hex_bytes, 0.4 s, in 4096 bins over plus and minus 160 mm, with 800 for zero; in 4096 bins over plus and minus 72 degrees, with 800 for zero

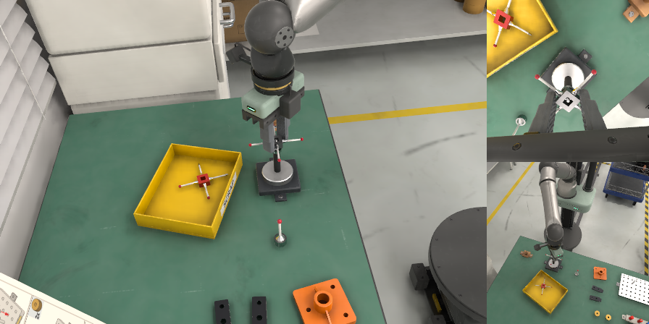R 9 589 647, 0 100 0, 66 0 75, 29. Camera 696, -6 70 71, 100 8 0

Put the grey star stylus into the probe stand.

8027FE877800800800DBF
